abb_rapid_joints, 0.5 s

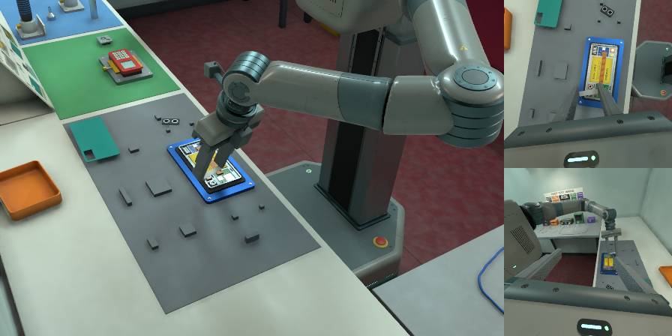R joints 50 34 -15 117 -61 89 -10, 468 -100 342, -21 91 -37, 96 11 -27, 128. L joints 78 62 -86 115 -91 66 -23, 552 258 55, 11 -35 -93, -96 -27 -1, 46. Torso joints 660. Base. Camera 934 1023 754, -41 -66 -63, -86 50 4
T_ROB_R: MoveAbsJ [50.4,33.7,-15.0,116.9,-61.1,88.6,-9.9], vmax, fine, tool0;
T_ROB_R: g_MoveTo 128.0;
T_ROB_L: MoveAbsJ [77.6,61.6,-86.3,115.4,-90.8,65.5,-22.5], vmax, fine, tool0;
T_ROB_L: g_MoveTo 46.4;
Set_torso [660.5];
Set_base [0.0,0.0,0.0];

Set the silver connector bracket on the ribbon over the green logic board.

T_ROB_R: MoveAbsJ [50.4,33.7,-15.0,117.0,-61.1,88.6,-9.9], vmax, fine, tool0;
T_ROB_L: MoveAbsJ [77.3,60.5,-88.7,117.2,-87.5,66.0,-36.3], vmax, fine, tool0;
T_ROB_L: g_MoveTo 43.6;
